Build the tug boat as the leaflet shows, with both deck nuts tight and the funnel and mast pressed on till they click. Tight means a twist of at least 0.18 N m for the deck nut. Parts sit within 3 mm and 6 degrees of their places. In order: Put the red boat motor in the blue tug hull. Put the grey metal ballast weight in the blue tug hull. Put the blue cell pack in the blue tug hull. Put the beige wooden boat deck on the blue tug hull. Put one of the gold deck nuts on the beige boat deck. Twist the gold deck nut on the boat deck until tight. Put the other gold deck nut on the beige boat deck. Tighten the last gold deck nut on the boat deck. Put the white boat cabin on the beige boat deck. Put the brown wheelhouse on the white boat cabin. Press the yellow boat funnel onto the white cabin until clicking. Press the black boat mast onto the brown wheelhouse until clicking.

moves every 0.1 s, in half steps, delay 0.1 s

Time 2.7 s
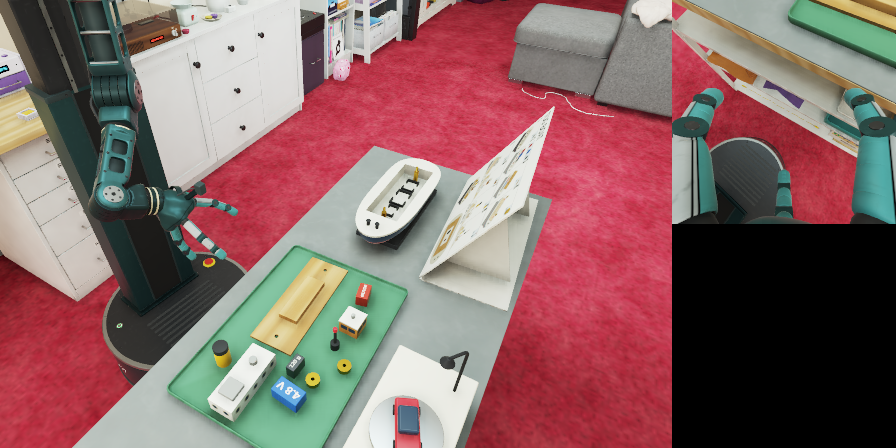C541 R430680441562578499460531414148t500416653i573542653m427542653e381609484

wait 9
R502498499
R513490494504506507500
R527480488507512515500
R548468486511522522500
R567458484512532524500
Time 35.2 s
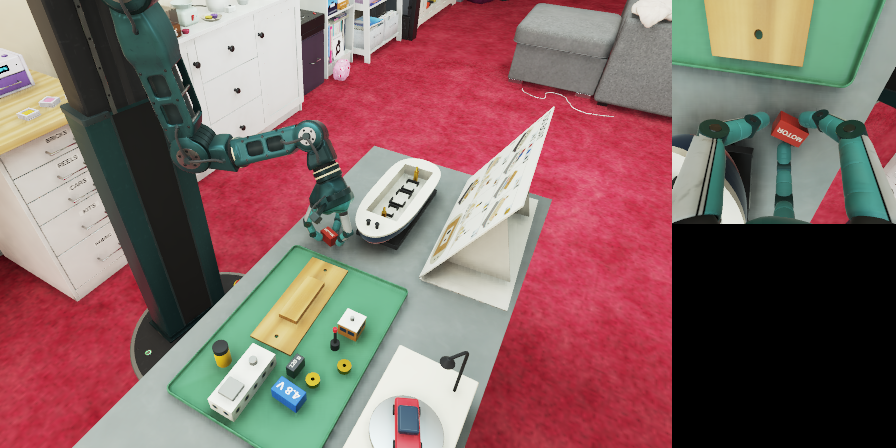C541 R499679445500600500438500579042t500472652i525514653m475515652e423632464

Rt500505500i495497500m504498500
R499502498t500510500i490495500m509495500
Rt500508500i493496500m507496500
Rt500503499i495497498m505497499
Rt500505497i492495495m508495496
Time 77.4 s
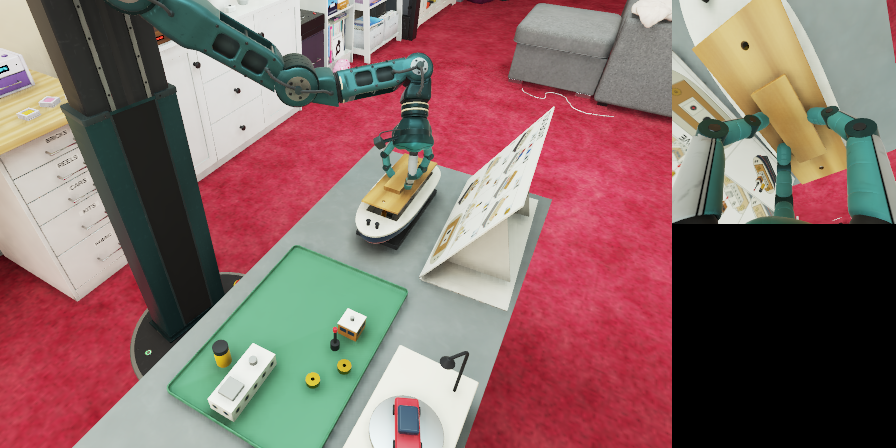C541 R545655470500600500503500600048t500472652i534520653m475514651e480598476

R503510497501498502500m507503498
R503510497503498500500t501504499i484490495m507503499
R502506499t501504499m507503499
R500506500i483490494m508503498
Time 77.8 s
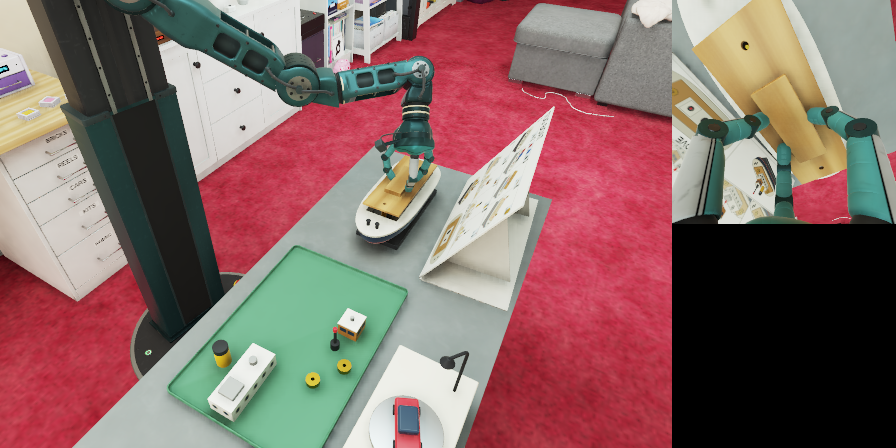C541 R545657469499600501502499600048t500472652i534520652m475514651e481598476

R500508500t501505498m508502498
R500512500t501505498m508503498
R500512500m507503499
R500512500t501505499m508503499
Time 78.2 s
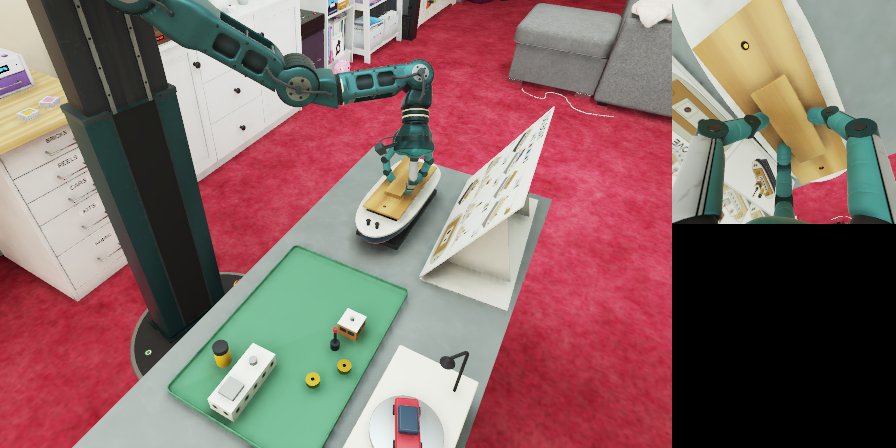C541 R545659469500600501502499600048t500472651i534520652m475514651e481598476

R500512500t501505499i483489494m508503499
R500510500m508502498
Rt501505498i483490494m508503498
Rt501504499i484491495m506503499
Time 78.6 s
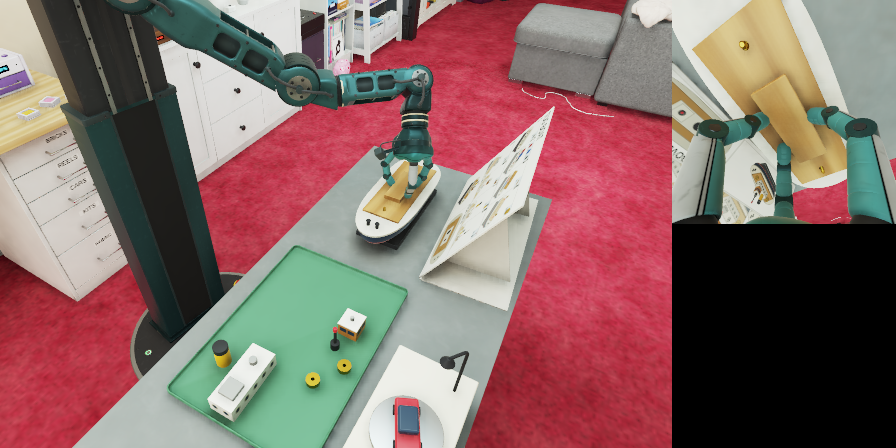C541 R545661469500600501502499600048t500472652i534520652m475514651e481597476

Rt501503499i485491496m505503499
Rm506503499
Rt500502499i492495498m503501499
Rt500501500i499500500m501500500
Rt500499500i501500500m499500500
Rt500498500i501501500m498501500
Rt500497500i501501500m498501500
Rt500497500i502501500m497502500
Rt500488500i506504500m491505501
Rt500490500i507504500m491505501
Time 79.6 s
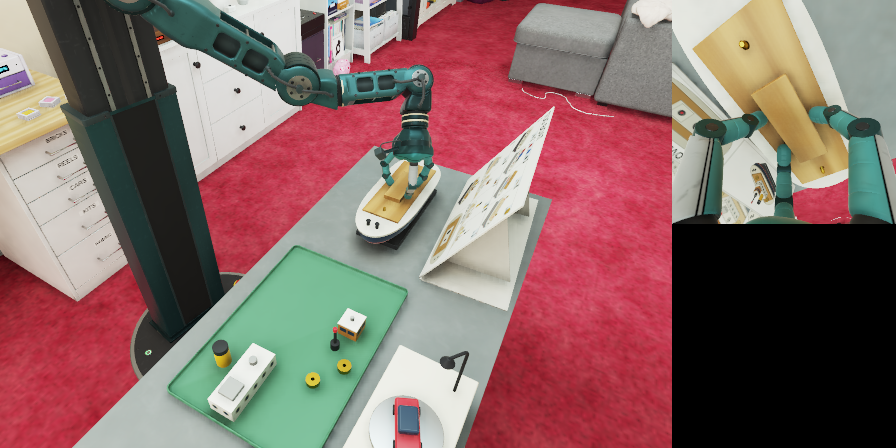C541 R545661469500600501502499600054t500469652i536521652m473516651e481597476

Ri507504500
Ri505503500
R500494500499500498500i499500500
R499482498497500497500i496498500
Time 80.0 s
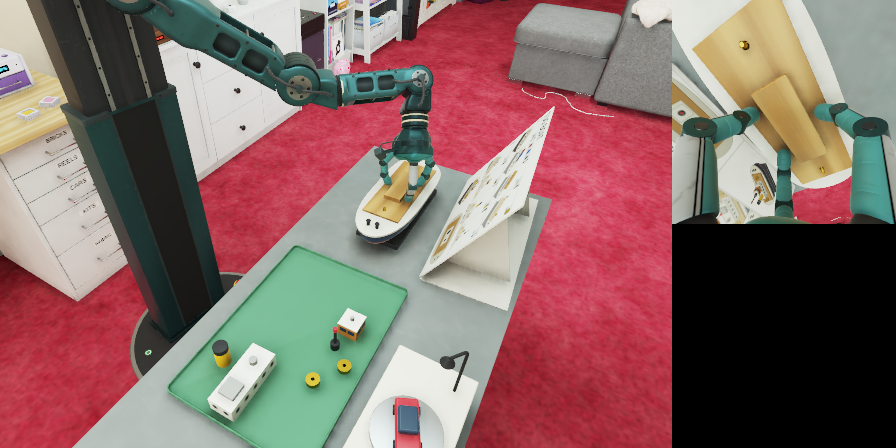C541 R545661469500600501502499600071t500459652i543525652m465520652e481597476

R495472494494496489500
R489468486488494479500i496498500
R479470471480492467500i499500500
R472474453477490457500t500504499i495497499m505497499
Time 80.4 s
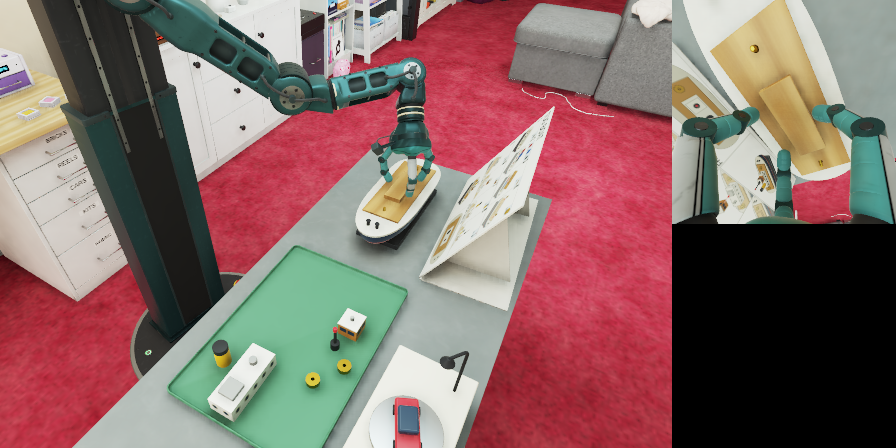C541 R545657468508600496500504600069t500459652i540523652m464521652e475604476

R465478433474490454500t500500501i497498500m500500501
R460480411473490452500t500499501
R456484394476492455500
R451492382481494464500
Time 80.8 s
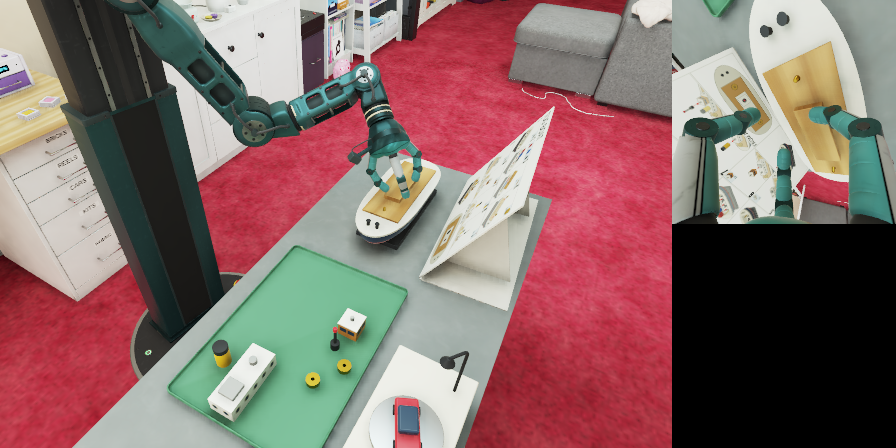C541 R539651454540590481497522597066t500459652i536521652m465520653e453622472

R449502379485496473500
R447514380489498481500
R444526383491500489500
R442538387493500495500
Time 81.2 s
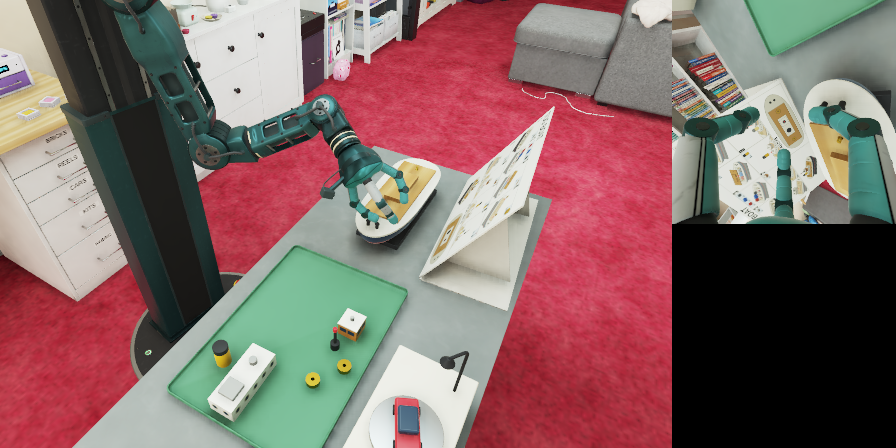C541 R528651429558577474499533594066t500459653i536521652m464521653e431630464

R441546391496500501500
R439550392496500508500
R440550394500500516500
R445544393504502523500
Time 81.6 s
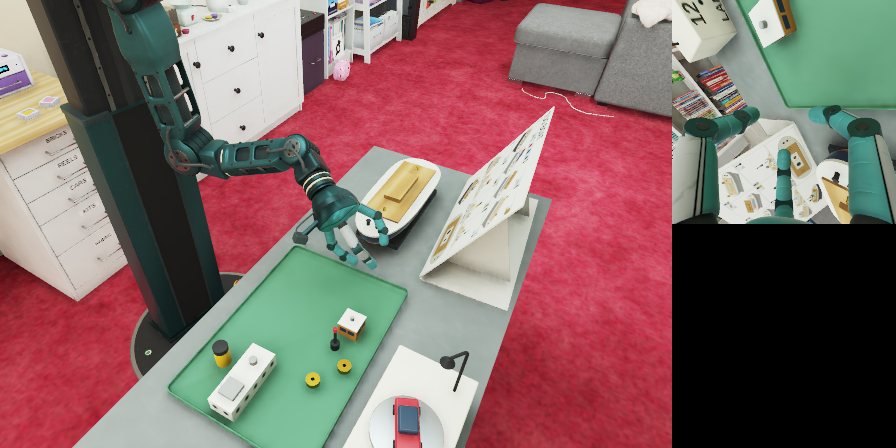C541 R516660405558577472498536593066t500459653i536521652m464521653e421632461

R449532389509504529500
R460516385515506537500
R475504388522508542500
R491500396527510545500
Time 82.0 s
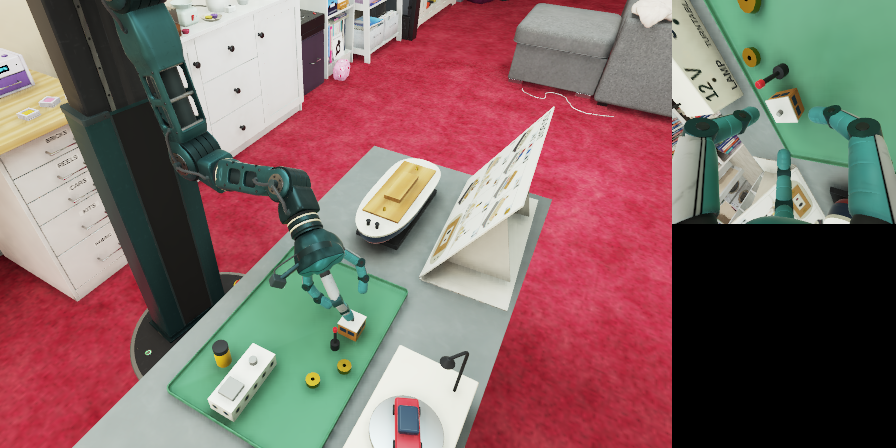C541 R504667382540589477493528596066t500459653i536521652m464521653e429630452

R503504409526512544500
R512512430522512536500
R513520453519510529500
R509524470512508521500
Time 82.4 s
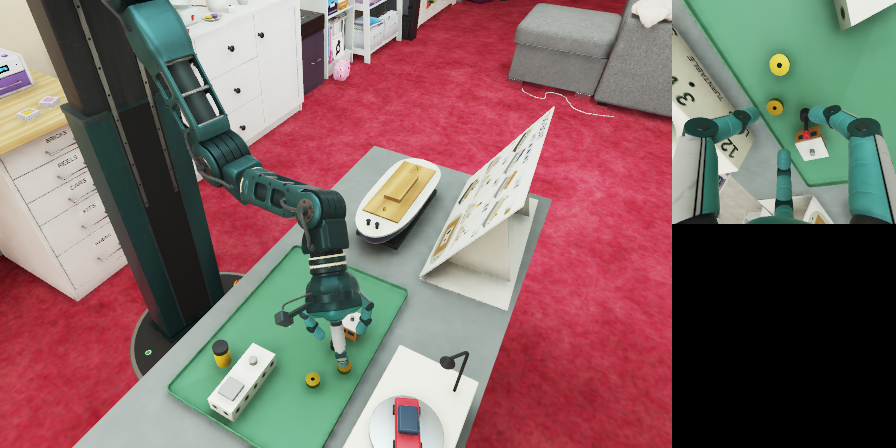C541 R504669363510599493495507600066t500459653i536521652m464521653e449616430

R504522483507504512500
R503514495
hold
hold
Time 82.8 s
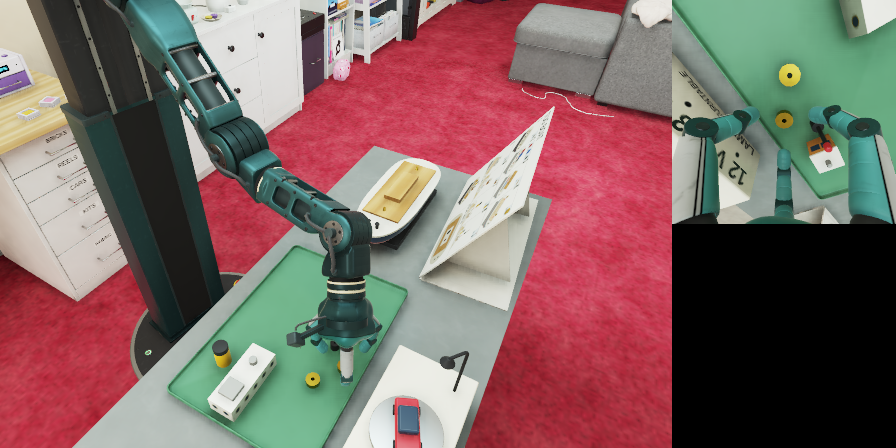C541 R505673359500600500498500600066t500459653i536521652m464521653e457606422

hold
R500502500500502500500t500505500i496498500m505497500
R500504500t500511500i491495500m510494500
R500516500t500513500i490494500m511494500
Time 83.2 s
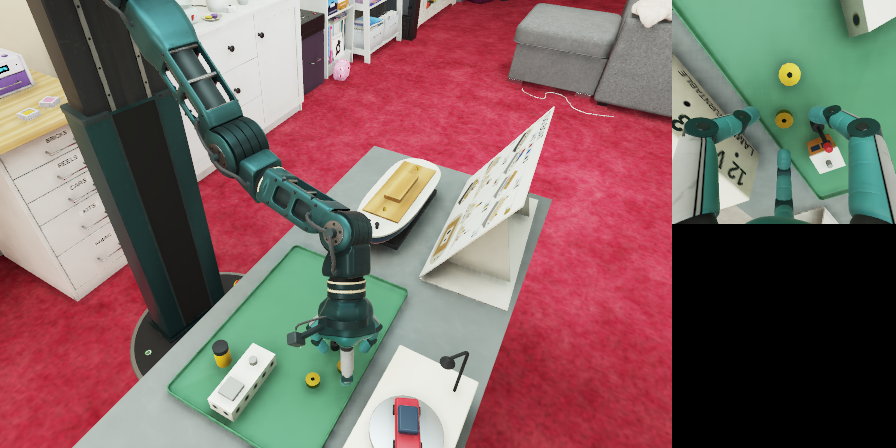C541 R505674359500600500499500600065t500459653i535520652m465520653e457606422

R498528501t500513500i490494500m511493500
R500530500t500513500i490494500m512493500
R500524500t500513500i490494500m512493499
R500514500t500506500i489494500m506497499
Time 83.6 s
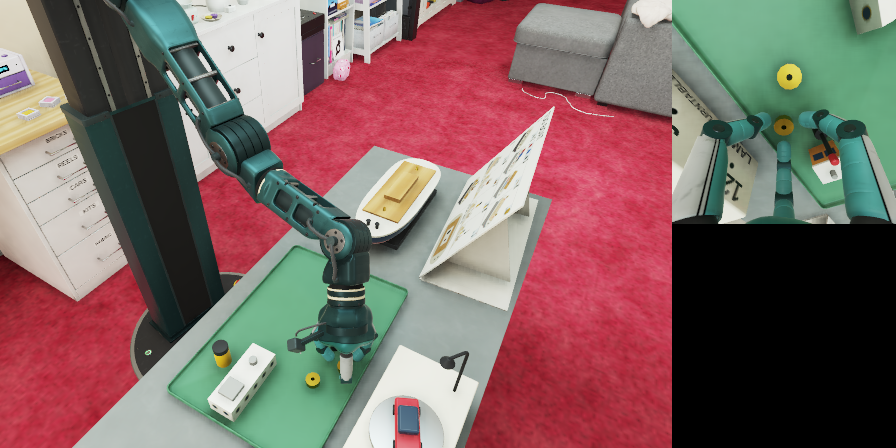C541 R505678359500600500499500600035t500476653i524514653m478513653e458604421

R500506500t500505500i495497500m505497500
Rt500503498i498499498m504498498
R500502500t500507497i494496496m509495496
Rt500510495i490494494m512493493
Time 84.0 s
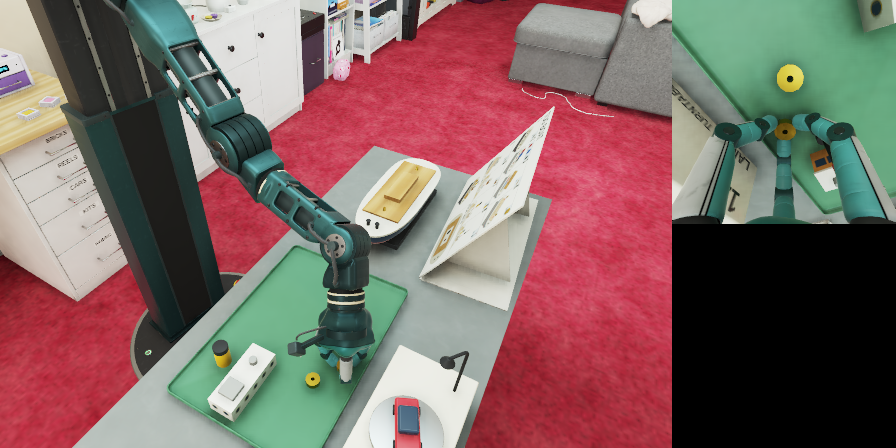C541 R505680359500600500499500600022t500482653i518510653m484509654e459604420

hold
Ri490494495m512493494
R500490500e500490500
R500474500e500474500
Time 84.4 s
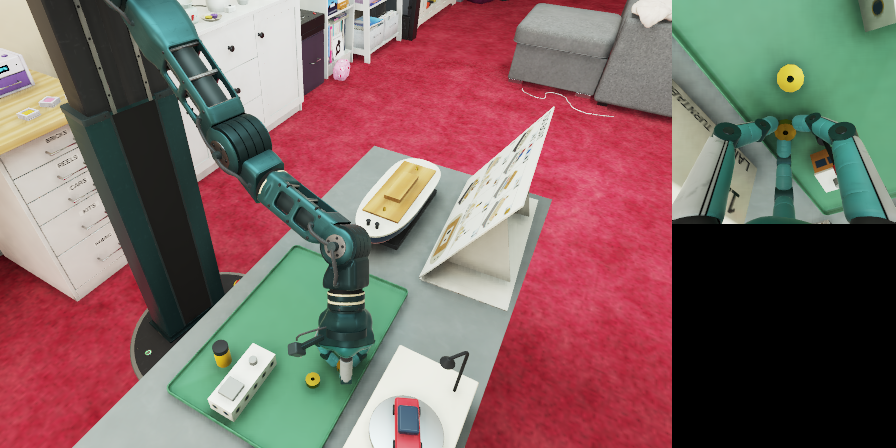C541 R505680359500600500499500600020t500483652i517510652m484509653e459604420

R500456500i489494495m513492493e498462501
R500448500e497460503
R500450500t500510496e497462503
R500456500e498462501
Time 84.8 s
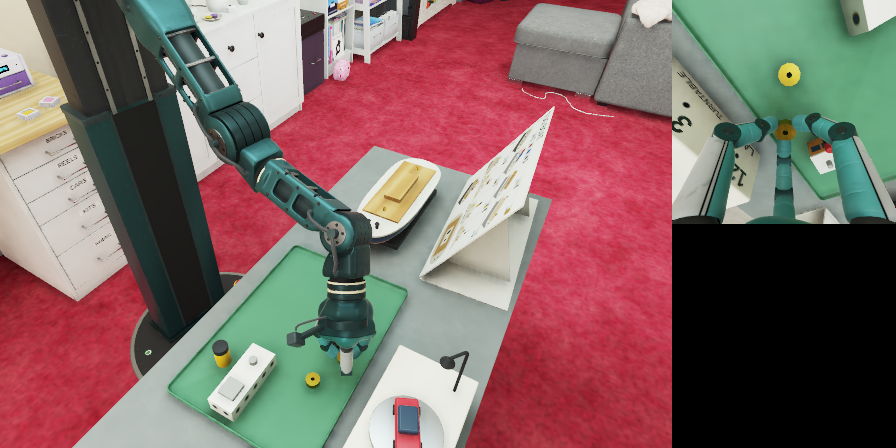C541 R505672359500600500499500600020t500483652i517510652m484509653e459597421

R498462501i489494495m514492493e500460500
R500466500t500510495i488494494m514491492e502456499
R500478500m514491492e505460496
Rm515491492e503478497
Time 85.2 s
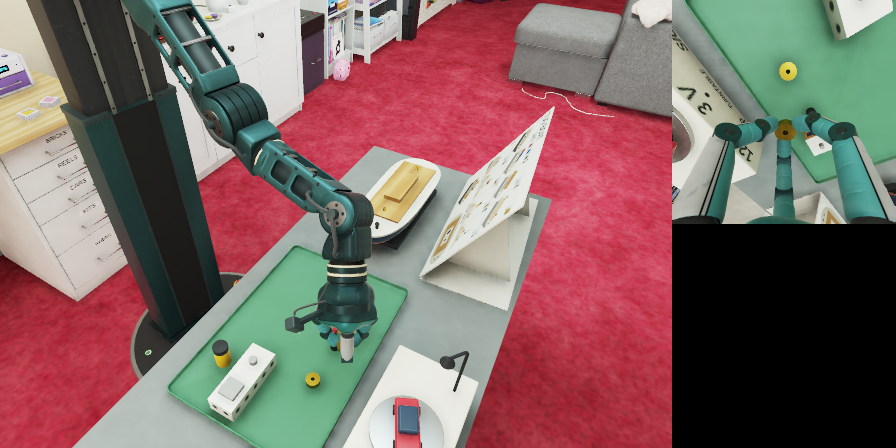C541 R505664359500600500499500600020t500483652i517510652m484509653e459588421

hold
hold
hold
hold
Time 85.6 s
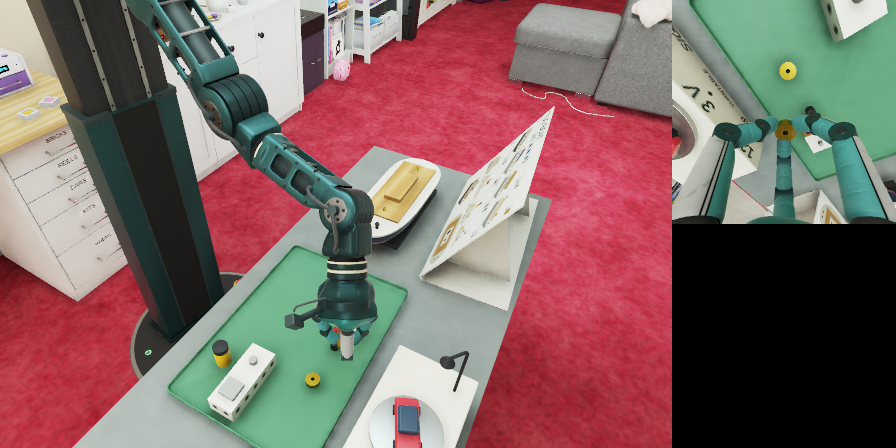C541 R505663359500600500499500600020t500484652i517510652m484509653e459586420

R492492509493500495500
R484484518487500490500
R473478530482500484500
R470472536478500479500
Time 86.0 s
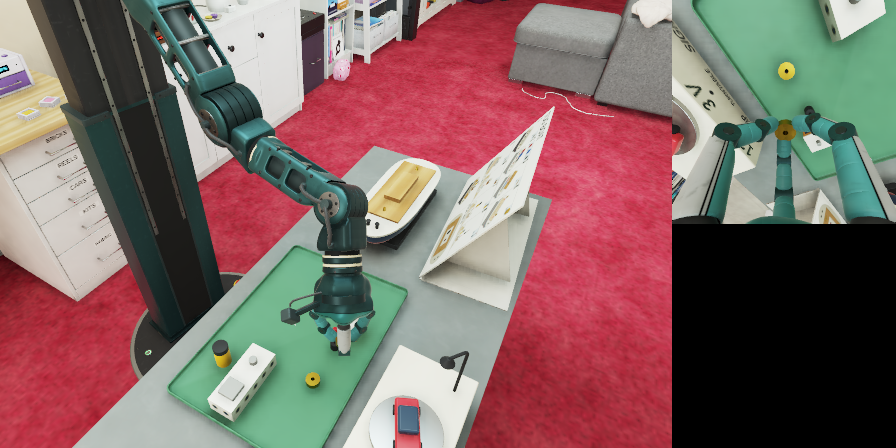C541 R503661360503600495499505600020t500484652i517510652m484509653e454593426

R462472542472500476500
R460470546466500471500
R463472543464500470500
R468476537464500470500
